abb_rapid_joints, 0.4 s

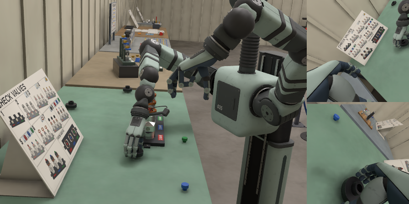R joints 116 17 66 100 39 0 -53, 507 36 24, 1 -1 -100, 65 76 0, 62, tips 13 2 104, 17 76 105, 3 77 105, -10 77 102. L joints 162 36 28 65 59 -62 -90, 504 348 315, -1 0 -100, -82 57 1, 66, tips 13 0 105, 20 -79 106, 5 -78 106, -8 -34 55. Torso joints 621. Base. Camera 942 1082 547, -40 -87 -29, -91 41 5
T_ROB_R: MoveAbsJ [116.2,17.3,65.6,100.1,39.4,0.2,-52.7], vmax, fine, tool0;
T_ROB_R: g_MoveTo 62.1;
T_ROB_R: Set_thumb [12.5,1.8,104.4];
T_ROB_R: Set_index [17.2,76.4,105.1];
T_ROB_R: Set_middle [3.2,76.6,105.4];
T_ROB_R: Set_ring [-10.2,77.3,102.4];
T_ROB_L: MoveAbsJ [161.9,35.5,28.1,64.9,59.3,-61.6,-90.1], vmax, fine, tool0;
T_ROB_L: g_MoveTo 66.2;
T_ROB_L: Set_thumb [12.7,0.3,104.7];
T_ROB_L: Set_index [20.1,-78.7,105.6];
T_ROB_L: Set_middle [5.1,-78.2,105.7];
T_ROB_L: Set_ring [-8.2,-33.8,55.3];
Set_torso [621.0];
Set_base [0.0,0.0,0.0];

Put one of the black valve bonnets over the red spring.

T_ROB_R: g_MoveTo 47.4;
T_ROB_R: Set_thumb [12.6,9.7,104.4];
T_ROB_R: Set_index [17.2,67.1,105.1];
T_ROB_R: Set_middle [3.2,69.1,105.4];
T_ROB_R: Set_ring [-10.1,70.0,102.3];
T_ROB_L: g_MoveTo 65.9;
T_ROB_L: Set_thumb [12.8,0.1,104.8];
T_ROB_L: Set_index [20.1,-78.8,105.6];
T_ROB_L: Set_middle [5.1,-78.3,105.7];
T_ROB_L: Set_ring [-8.2,-33.6,55.2];
Set_base [0.0,0.1,0.0];
